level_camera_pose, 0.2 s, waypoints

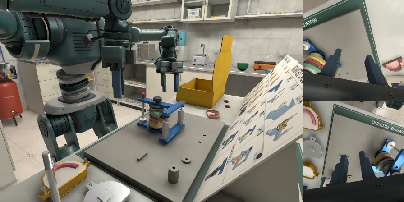R -87 134 449, 0 100 0, 6 0 100, 24. L 89 201 727, 6 94 -33, 92 8 39, 50. Base. Camera 317, 1 33 94, 100 -2 0
R478534362500600500506500600024 L522550432506594467592508539050 B500500500

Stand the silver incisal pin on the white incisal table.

done
